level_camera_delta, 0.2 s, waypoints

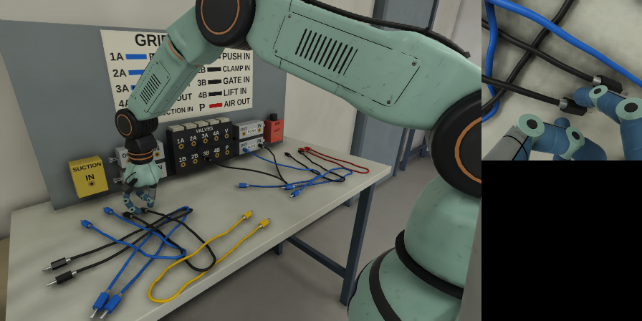R -269 388 611, -7 100 5, -83 -9 56, 33, tips 0 28 102, 20 11 147, -20 11 147. Base. Camera 413, 0 37 93, 100 1 0

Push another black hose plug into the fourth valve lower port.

R500505499500500500499t500500499i500500500m500500500 B500500500
